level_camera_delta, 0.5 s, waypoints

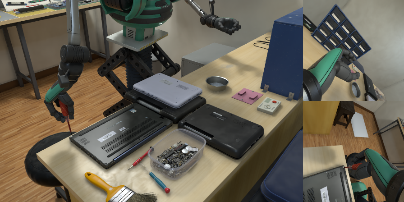R -286 489 730, 20 98 8, -98 20 0, 10, tips 15 33 124, 23 59 126, 6 56 125, -10 43 56, -22 42 51. L 365 377 1313, -19 2 -98, -98 3 20, 42, tips 15 -18 124, 23 -75 126, 6 -75 125, -10 -40 66, -21 -39 60. Base. Camera 584, -1 51 86, 100 2 0

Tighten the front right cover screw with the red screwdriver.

R498505498500501500491t501517494i499490496m500495498r500500500l500500500 L500500500500500500501t500500500i500500500m500500500r500500500l500500500 B500500500
